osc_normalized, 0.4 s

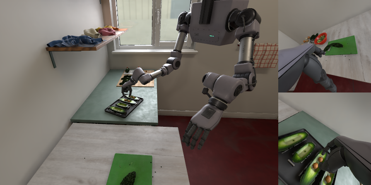R 564 -278 86, 0 0 -100, 65 -76 0, 13, tips 15 27 125, 22 66 126, 5 44 74, -11 40 66, -27 38 59. L 592 424 239, 0 0 -100, -100 0 0, 96, tips 15 12 123, 26 -105 124, 5 -106 125, -16 -106 122, -40 -102 103. Base. Camera 1002 683 674, -44 -76 -47, -86 51 -3

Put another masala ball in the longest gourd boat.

[0.019, -0.050, 0.081, 0.000, 0.000, 0.014, 0.70, 0.000, -0.008, 0.000, 0.000, 0.000, 0.000, 0.000, 0.000, 0.000, 0.000, 0.000, 0.000, 0.000, 0.000, 0.000, 0.000, 0.000, 0.000, 0.000, 0.000, 0.000, -1.00, 0.000, 0.000, 0.000, 0.000, 0.000, 0.000, 0.000, 0.000, 0.000, 0.000, 0.000, 0.000, 0.000, 0.000, 0.000, 0.000, 0.000, 0.000]
